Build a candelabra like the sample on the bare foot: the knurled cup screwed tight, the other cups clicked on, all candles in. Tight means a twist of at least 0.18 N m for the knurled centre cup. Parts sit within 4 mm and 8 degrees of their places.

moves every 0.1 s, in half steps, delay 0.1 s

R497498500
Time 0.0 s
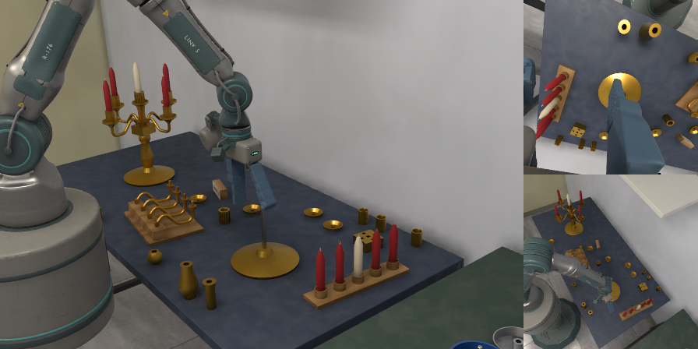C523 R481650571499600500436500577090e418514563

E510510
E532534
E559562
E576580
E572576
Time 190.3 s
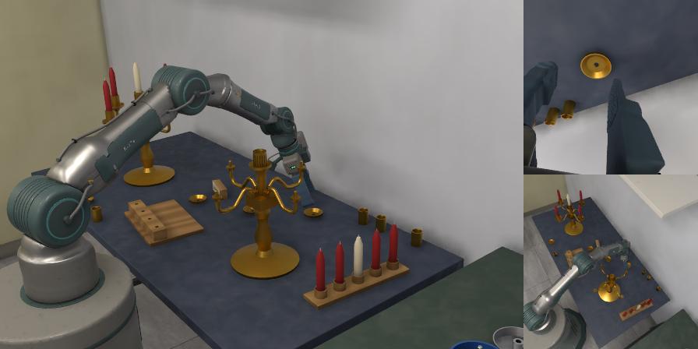C523 R526694675535593514508483598070e448591601

R519550505
R514540500
R510528497
R503512495
R501504494
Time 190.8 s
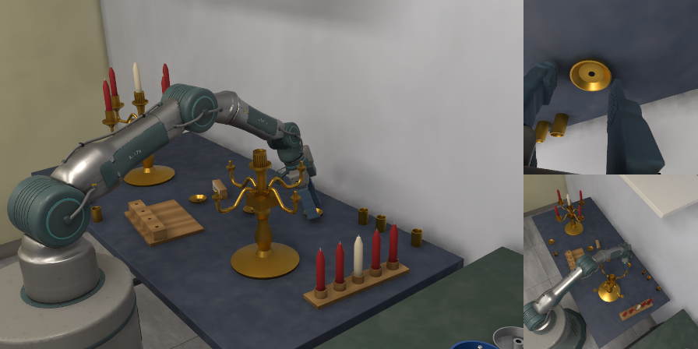C523 R530706676535593513508483598070e451602604

hold
hold
R498498498500500498460
R498498498500500498460
R498496498500500500460
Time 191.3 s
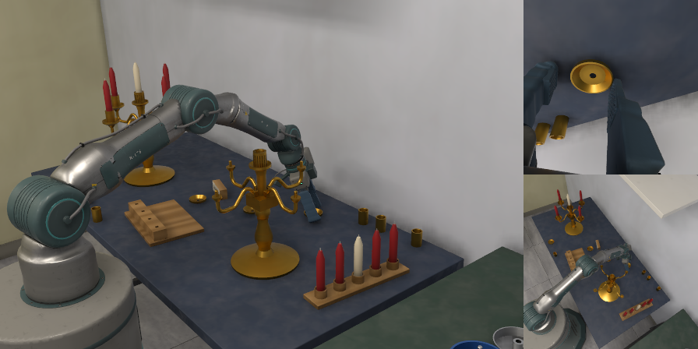C523 R531707676535593514508483598069e451603604

R500496498500500500460
R499496496500500500490
R499496496500500500490
R500494498500500500490
hold
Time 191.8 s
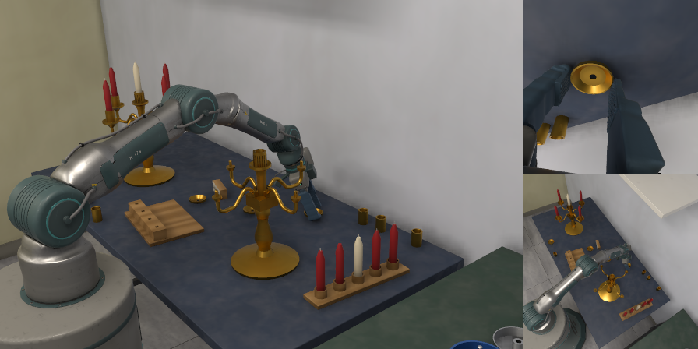C523 R531707676535593513508483598054e451603604

R498498498
hold
hold
hold
R500482498
R500470498
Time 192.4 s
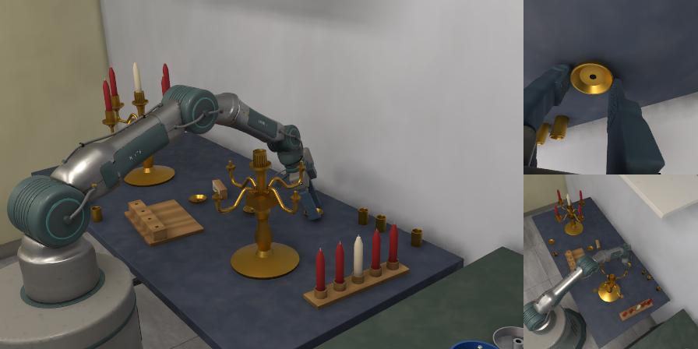C523 R531707676535593513508483598054e451603604

R497464496
R497470496
R500478498
hold
hold
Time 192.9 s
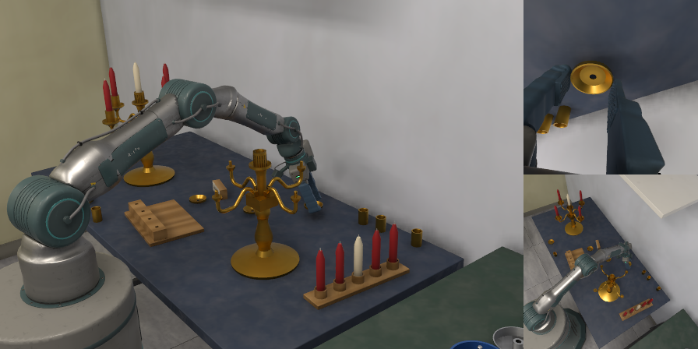C523 R531701676536592513508483598054e450599603

hold
R509478491
R521458479
R541438460
R553432446
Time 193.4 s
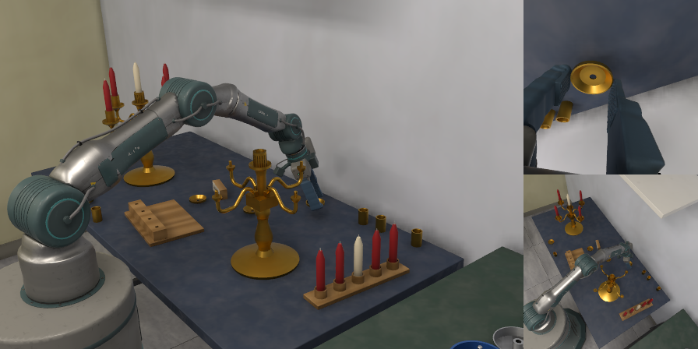C523 R533697674536593513508483598054e451597601

R555424432
R548418423498500500500
R535410416
R519406417
R501404417498502502500
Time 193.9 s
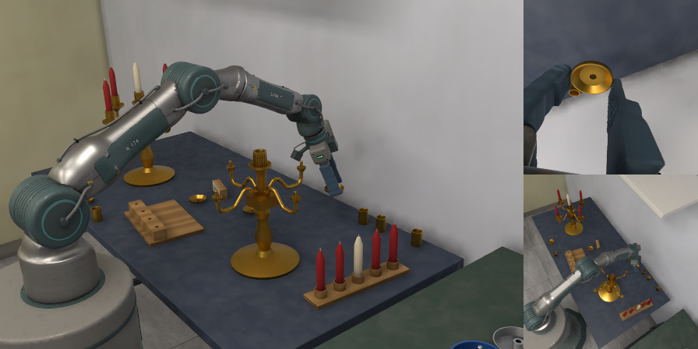C523 R545678658535593513507483598054e455585590

R485402421
R470404425
R456406429496500501500
R445414437
R440424446
